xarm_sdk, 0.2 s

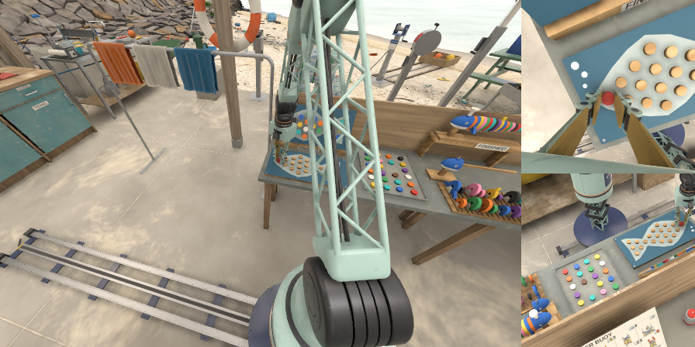R 711 -301 43, 0 0 -100, -95 -32 0, 30. Base. Camera 51 173 772, 60 -32 -73, -46 -89 0
arm.set_servo_cartesian([710.5, -301.2, 42.9, -179.9, -0.1, -71.1])
arm.set_gripper_position(143)
base.move(0.0, 0.0, 0.0)

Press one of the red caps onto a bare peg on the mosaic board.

arm.set_servo_cartesian([710.9, -300.6, 45.0, -179.9, -0.1, -71.1])
arm.set_gripper_position(0)
base.move(-0.1, 0.0, 0.0)
